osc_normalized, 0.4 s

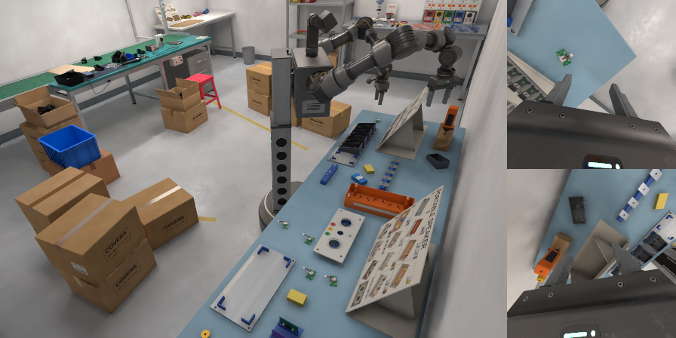R 580 -325 303, -1 0 -100, -97 -25 1, 73. L 499 171 107, 0 0 -100, 2 100 0, 70. Base. Camera -194 -1692 931, -5 82 -57, 100 2 -6

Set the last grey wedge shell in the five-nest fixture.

[0.158, -0.149, -0.530, 0.001, 0.002, -0.121, -0.33, 0.000, 0.000, 0.000, 0.000, 0.000, 0.000, -0.27, 0.000, 0.000, 0.000]
